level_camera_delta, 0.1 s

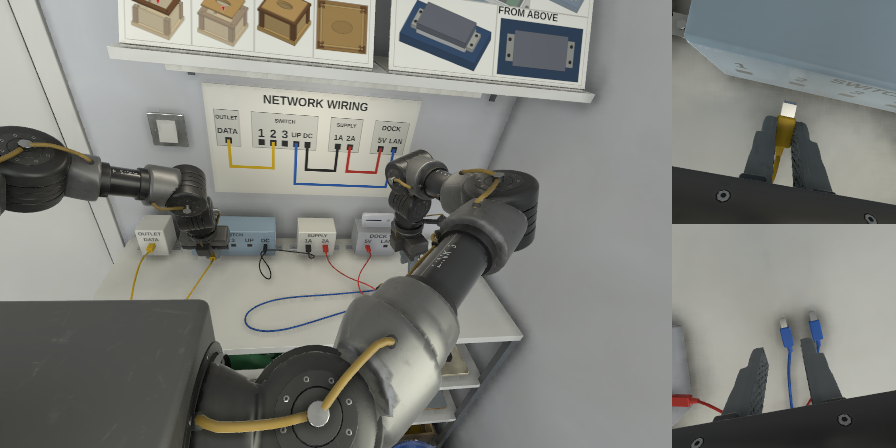R 255 551 629, 24 97 8, 31 0 -95, 31. L -279 606 669, -5 92 40, 99 0 12, 15. Base. Camera 654, 6 57 82, 99 -11 0

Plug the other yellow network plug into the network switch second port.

R499499500500501499500 L500500500500500500485 B500500500
